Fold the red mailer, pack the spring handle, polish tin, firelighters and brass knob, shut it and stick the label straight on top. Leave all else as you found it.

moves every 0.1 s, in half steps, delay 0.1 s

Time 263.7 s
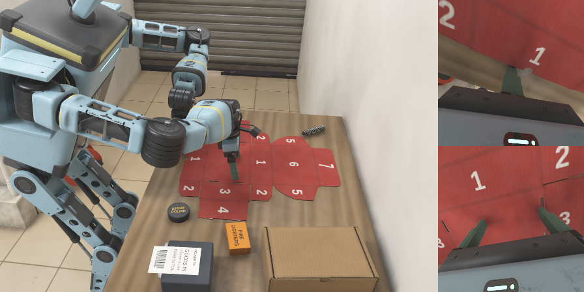C535 R512697498517599499492500400110e465627433 L465699521496600504509504400000e478623593

hold
hold
R500502500
R500508500
R500514500
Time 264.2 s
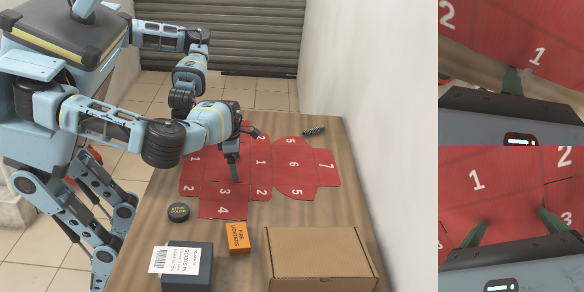C535 R512698498517599499492500400110e465627434 L465699521496600503509504400000e478623593

R500514500
R500520500
R500526500
R500530500
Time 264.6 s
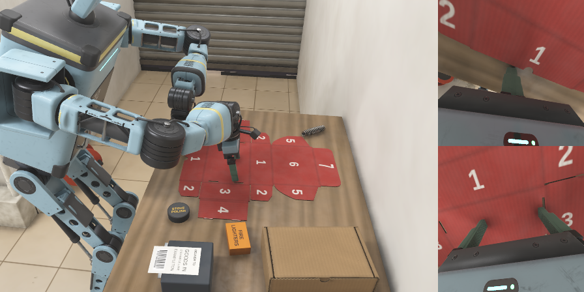C535 R512698498517598499492500400109e465628434 L464699521496600504509504400000e477623593

hold
hold
hold
R500534500 L504504501
R500536500 L502508502e502496498
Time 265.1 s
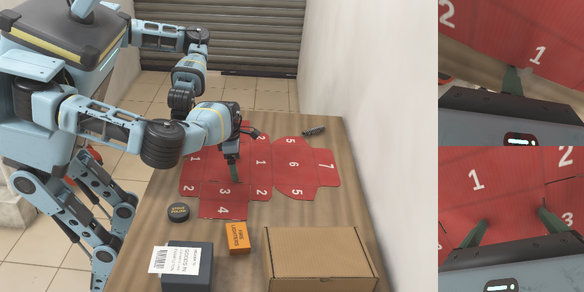C535 R512698498517599499492500400109e465628434 L464699521496600504509504400000e478623593

R500538500 L502512502
L504502501
hold
hold
hold
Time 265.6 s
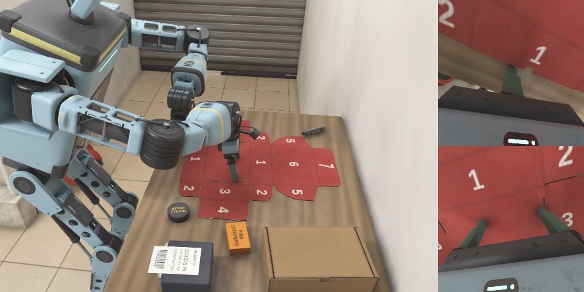C535 R512698498517598499492500400109e465628434 L464699521496600503509504400000e478623593

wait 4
L506500501
L508500501
L512500500498500500500
hold
L508502499500500500500
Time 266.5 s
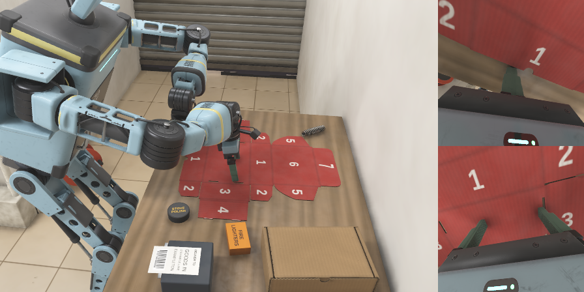C535 R512698498517598499492500400109e465628434 L465699521496600503509503400000e478623593

hold
R500540500
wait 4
L508502501
L510502499
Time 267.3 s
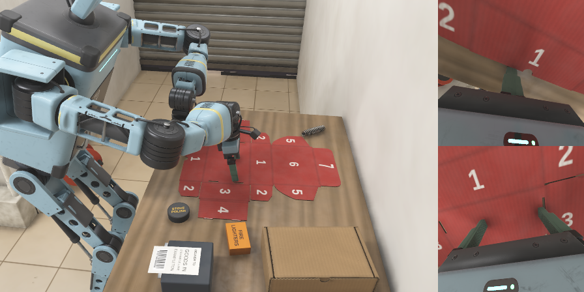C535 R512698498517598499492500400109e465628434 L465699521497600503509503400000e478623593

hold
L504502501
hold
hold
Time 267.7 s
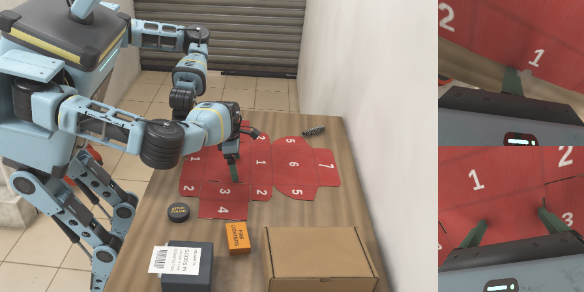C535 R512698498517598499492500400109e465628434 L465699521496600503509503400000e478623593

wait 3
L506504501
L508504501
L510502499
L510502499
L504502501
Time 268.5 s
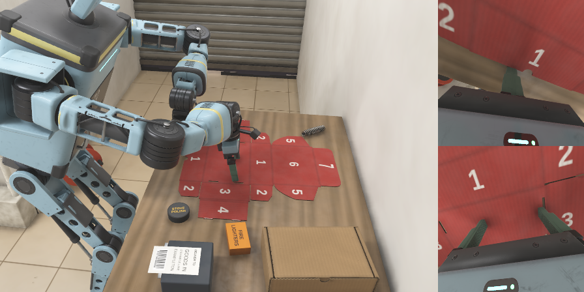C535 R512698498517598499492500400109e465628434 L466699521496600503509503400000e478623593

hold
hold
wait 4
L508502499
L510502499
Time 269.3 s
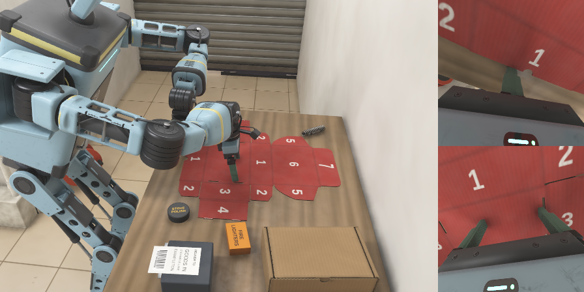C535 R512698498517598499492500400109e465628434 L465699521497600503509503400000e478623593

L514502498
L504502501
hold
hold
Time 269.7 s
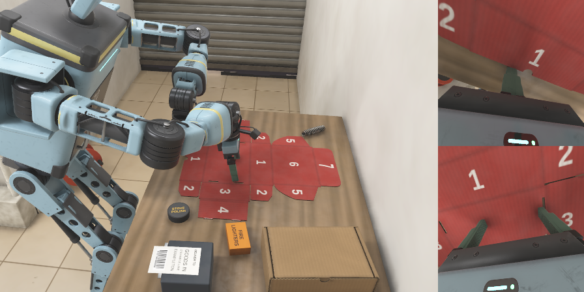C535 R512698498517598499492500400109e465628434 L465699521496600503509503400000e478623593

hold
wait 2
L506502499
L508502499500498502500
L512502498
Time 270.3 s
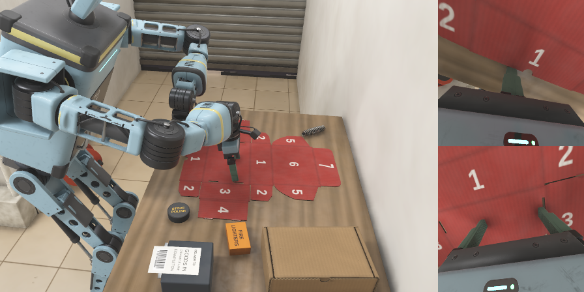C535 R512698498517598499492500400109e465628434 L465699521496600503509503400000e478623593

L514502498
L504502501
hold
hold
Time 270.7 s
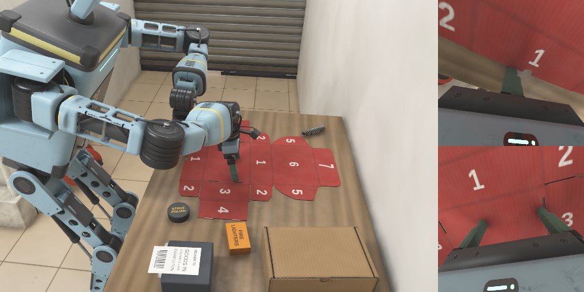C535 R512698498517598499492500400109e465628434 L465699521496600503510503401000e478623593

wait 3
L510504499
L512506500498502500500
L514504500488502498500
R500542500 L514502500476500497500
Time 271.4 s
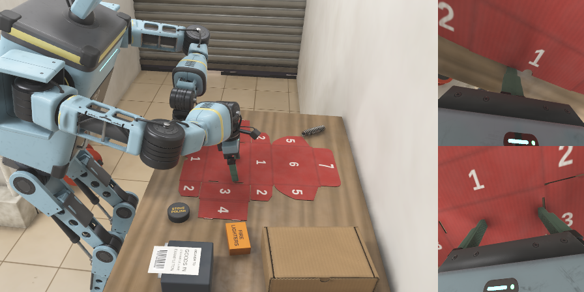C535 R512698498517598499492500400109e465628434 L465699521496600502509503400000e478623594

L514500500470500496500
L514498500468500495500
L514498498468498495500
L514498498468498495500
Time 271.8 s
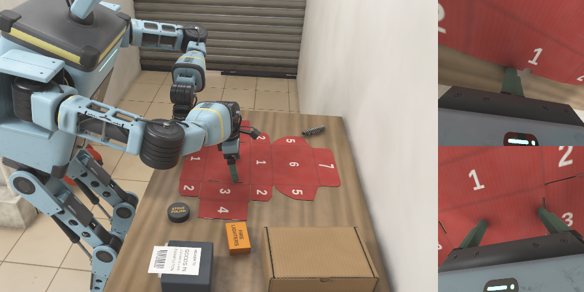C535 R512698498518598499492500400109e465628434 L466699521497598482508482402000e474626606

L512496500468500495500e473510557
L514494500472502496500
L514496500482508497500
L514500500492516497500
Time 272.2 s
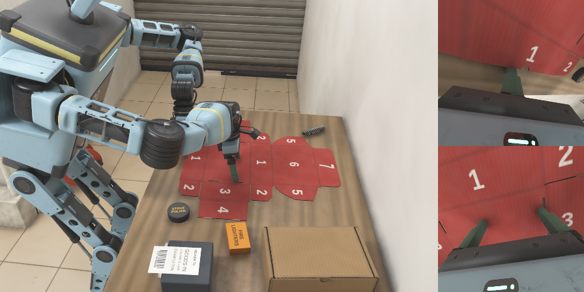C535 R512698498518598499492500400109e465628434 L466698521499592461507461408000e469629618

L514500500498520498500
L516500500500522498500
L514500502500522498500
L514500502498522498500
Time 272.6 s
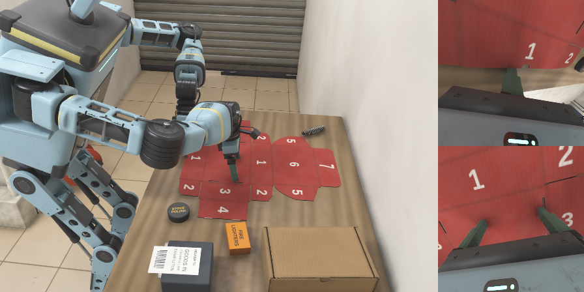C535 R512698498518598499492500400109e465628434 L466698521492591459494458409000e469628619

L512502502498522498500
L512500502501520496500
L514490500501512482500e504484499
L516478500498504469500e501478506
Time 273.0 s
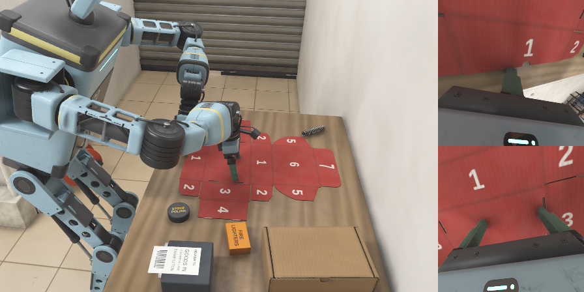C535 R512698498518598499492500400109e465628434 L466698522486591460478458412000e469626618

L520468499495500463500e499480510
L525466498496498461500
L531466496497494463500
L539464496497488467500
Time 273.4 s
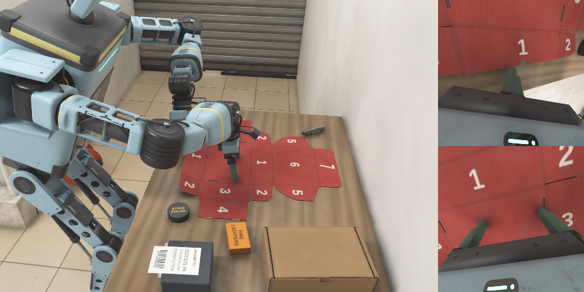C535 R512698498518598499491500400109e465628434 L468692522508591459467463413000e469623619

L550468493497478479500
L547476495497474493500
L555490508501474506500e505486497
L561502525508476517500
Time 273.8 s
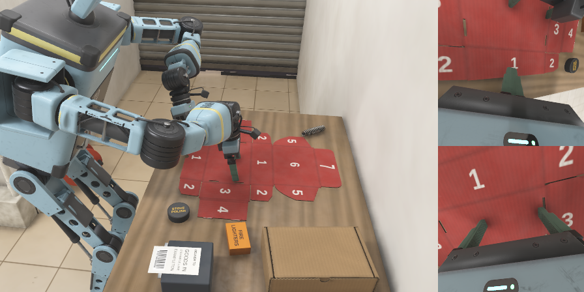C535 R513698498518598499491500400109e465628434 L476685521528587460474467409000e470623618

L565506536513486522500
L563508538515498524500
L558514535513502524500
L548520529511502522500
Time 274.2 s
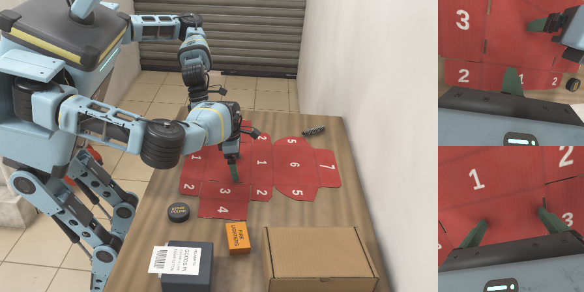C535 R513698498518598499491500400109e465628434 L489686527518594471489472405000e470617619

L532514517506502513500
L507504509
L465492515504500499500e494484515
L433482529508500499500
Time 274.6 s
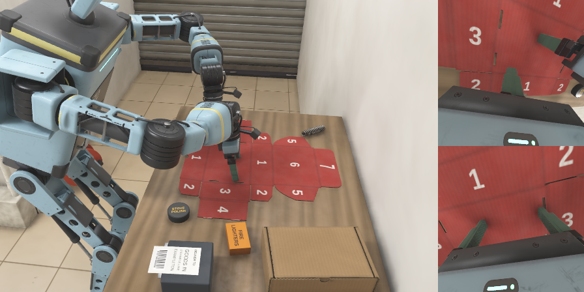C535 R513698498518598499491500400109e465628434 L495688532508597475490476403000e471617618

L427494546510498499500
L438516566512498500500
L462530581510500497500
L492532584507500495500e457502560
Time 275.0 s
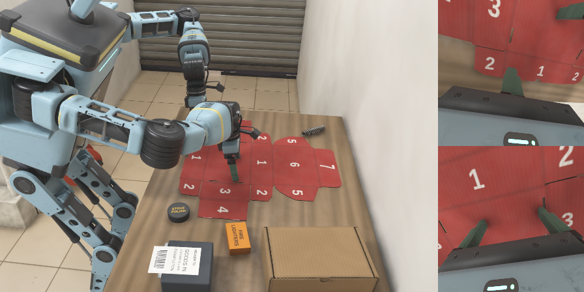C535 R513698498518598499491500400109e465628434 L480687542509598482491483402000e466615626

L532524559503500496500e472496536
L565510526
L579496497499500504500
L576488475497500508500
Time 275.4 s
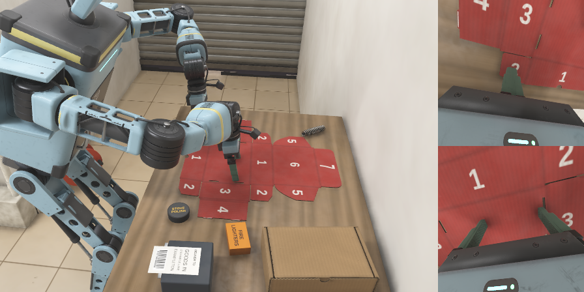C535 R513698498518598499491500400109e465628434 L484691555512598485490486401000e460614635

L564488451496500512500
L546494432494502515500
L524502421489502519500e538508435
L506510418485502518500
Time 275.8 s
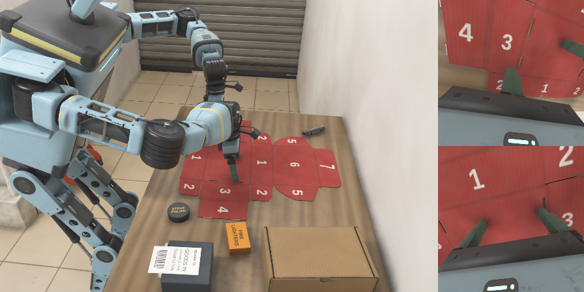C535 R513698498518598499491500400109e465628434 L498689545504598482491482402000e468615624

L486516429484502510500
L470522445486500502500
L461522462488500500500
L463520474492500501500
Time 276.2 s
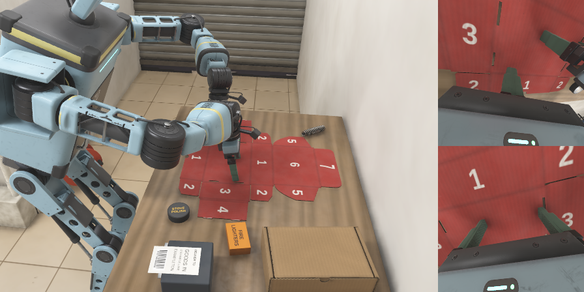C535 R513698498518598499491500400109e465628434 L494692529496596471492471405000e472619616

L480514487
L500504500
L527490522506500501500
L548480543512500502500e501472506
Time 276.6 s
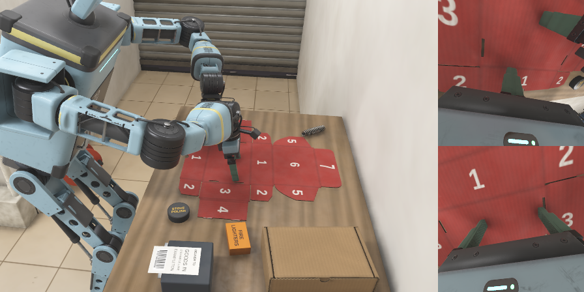C535 R513698498518598499491500400109e465628434 L489694526496595468492468406000e471622616

L552478558514500498500e498466512
L551482564515500494500
L555494563515498492500
L559504555515498492500
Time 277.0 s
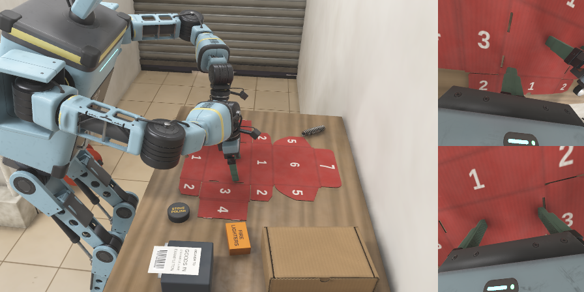C535 R513698498518598499491500400109e465628434 L499689537498597477491477403000e471615619

L540504532511500496500
hold
hold
hold
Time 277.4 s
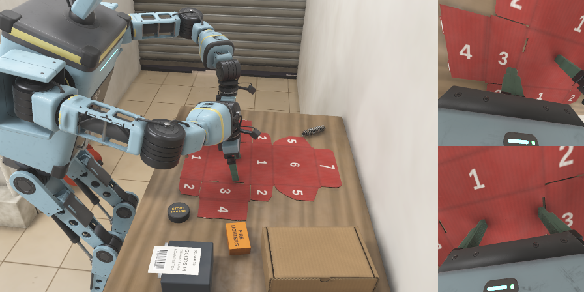C535 R513698498518598499491500400109e465628434 L506689545502599485491485401000e470614619

hold
hold
L504504499500500500500
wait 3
L541510510508500499500
L580516522516502500500
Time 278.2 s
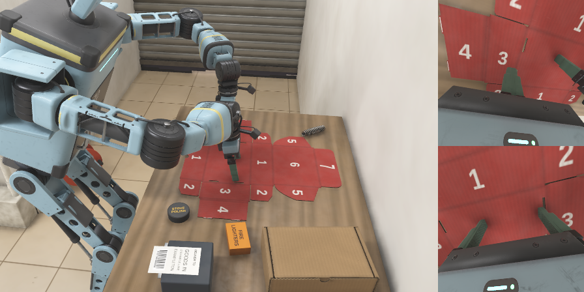C535 R513698498518598499491500400109e465628434 L507689545502599486491486401000e471614619

L593516530516506502500e522500449
L590516535516510502500
L589516541516516504500
L581522542513520506500
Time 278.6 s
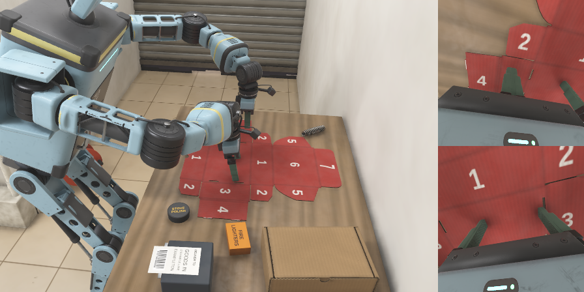C535 R513698498518598499491500400109e465628434 L526692552500600498485498401000e475615609

L562526533510516503500
L541532522506512503500
L523522509504506501500
hold
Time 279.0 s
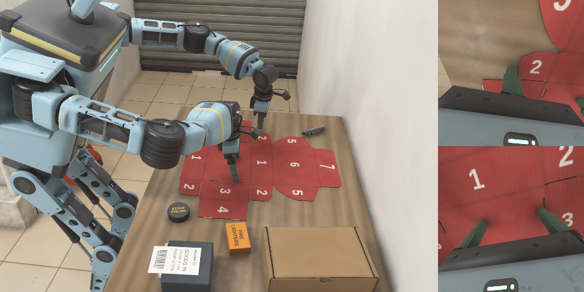C535 R513698498518598499491500400109e465628434 L538697558497600504474503403000e477620597

L504504501
hold
L504504501
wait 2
L506504501
hold
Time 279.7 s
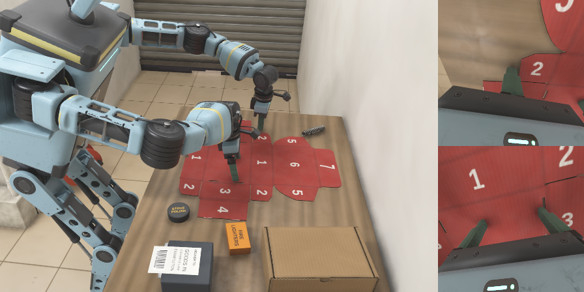C535 R513698498518598499491500400109e465628434 L538698558498600505474504403000e478621596

hold
hold
L491486493494488499500
L474472484486476498500
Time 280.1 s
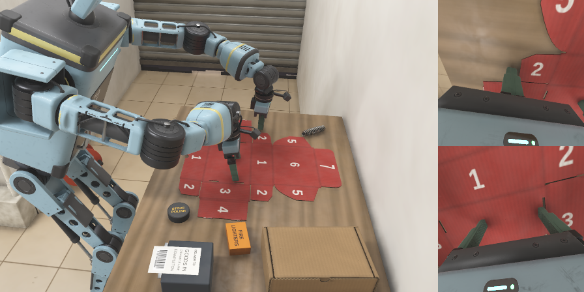C535 R513698498518598499491500400109e465628434 L538697558498600504476503403000e478621596

L447472478482478499500e486474571
L421486470484486502500e479478572
L412494467484492502500e476488567
L410498467484498502500e475498559
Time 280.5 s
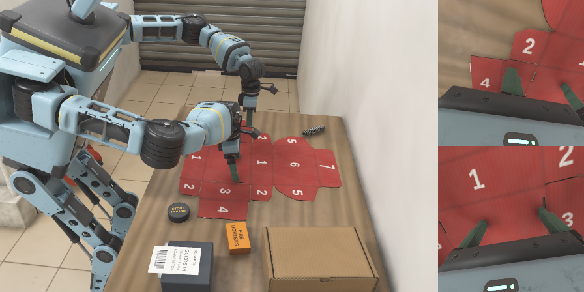C535 R513698498518598499491500400109e465628434 L524692553499600492489492401000e474616610

L408502468485500504500e477502549
L406502466485500504500e478504543
L408502466485500504500e478508539
L408502466483502504500e481506532
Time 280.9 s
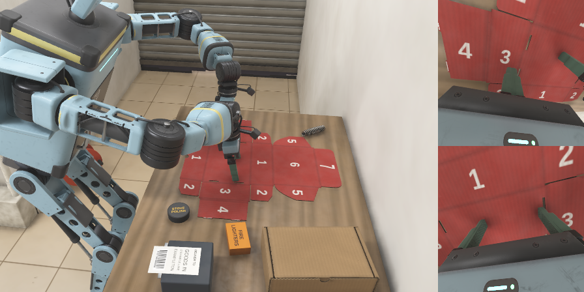C535 R513698498518598499491500400109e465628434 L502691546499598480490480402000e469616621

L408504464483504504500
L411504459485506504500
L417506447485512506500
L424508438485516508500
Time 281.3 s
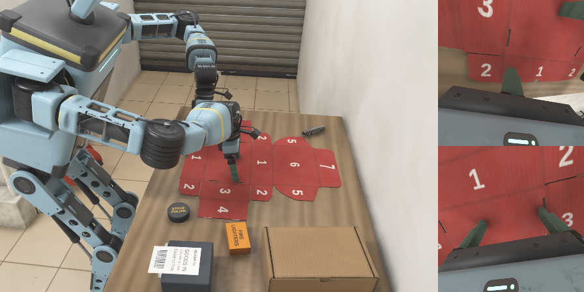C535 R513698498518598499491500400109e465628434 L481691537496595469487469406000e466618627

L429512433487520508500e517522466
L439518436487522506500e518522462
L462530458491514505500
L488536486
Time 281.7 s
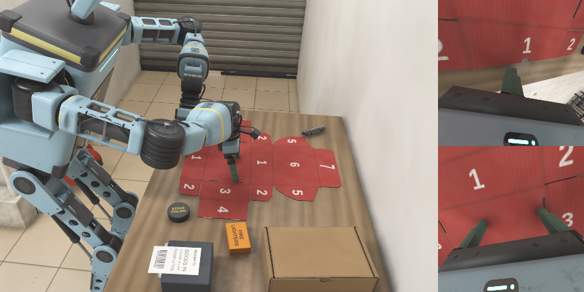C535 R513698498518598499491500400109e465628434 L466694523486591461476459412000e469623620

L502526498
L504510501
hold
hold
hold
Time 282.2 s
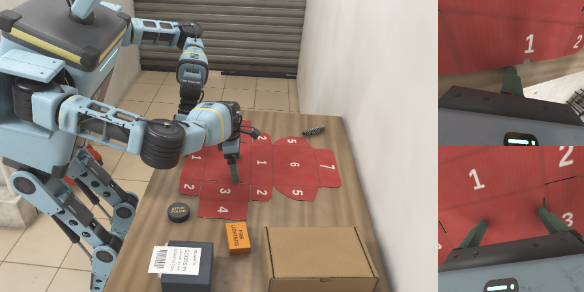C535 R513698498518598499491500400109e465628434 L465698523486591461476458412000e469627619

hold
hold
L504500501
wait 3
L504506501
L504510501
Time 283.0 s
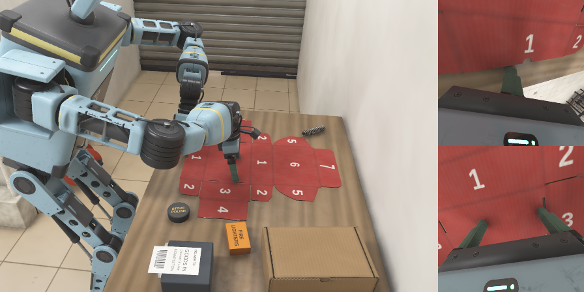C535 R513698498518598499491500400109e465628434 L465698523486591461476458412000e469626619

L502512500
L502512500
L504502501
hold
hold
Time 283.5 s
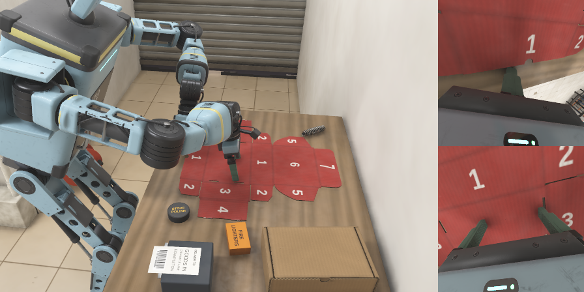C535 R513698498518598499491500400109e465628434 L465699523486591461476458412000e469627619

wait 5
L506500501498502502500
L508500501
L510502499
L510502499
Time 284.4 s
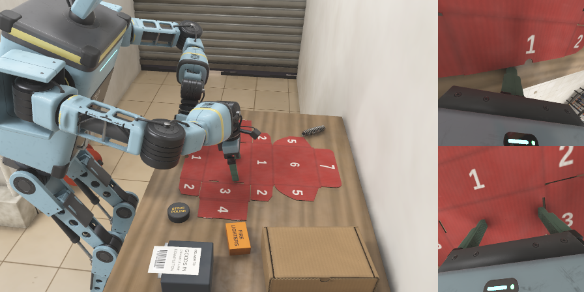C535 R513698498518598499491500400109e465628434 L465698523485590460475457413000e468627619

L510502499
L512502500
L512502498
L504502501
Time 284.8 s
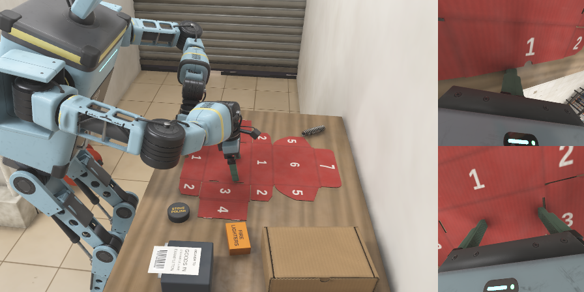C535 R513698498518598499491500400109e465628434 L466698523484590460475457413000e469627619

hold
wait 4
L506502499
L508502499502498498500
L510500499500498486500
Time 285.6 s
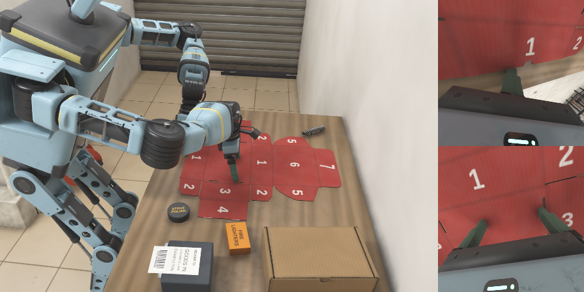C535 R513698498518598499491500400109e465628434 L466698523485590460475457413000e468627619

L512498500498500473500
L512496500497500467500
L512494500497500463500
L514492498497500463500
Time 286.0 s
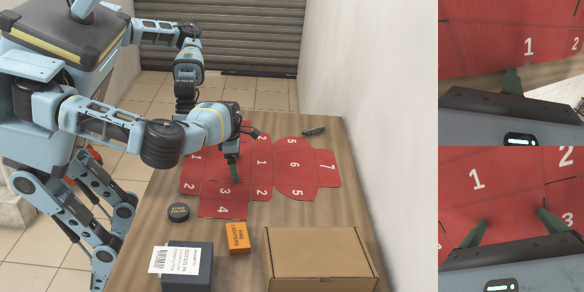C535 R513698498518598499491500400109e465628434 L467698523500591459469461413000e468627620

L516488498497500465500e495508503
L520480499496500473500e497500504
L527474498497498481500e501492504
L533468497499492492500
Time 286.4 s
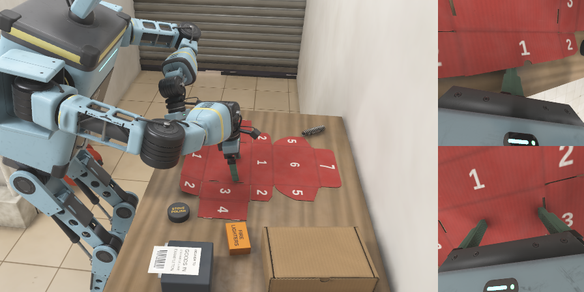C535 R513698498518598499491500400109e465628434 L468695523522588457460468414000e467629621

L537464495498488500500
L531478496
hold
L512500500500498498500
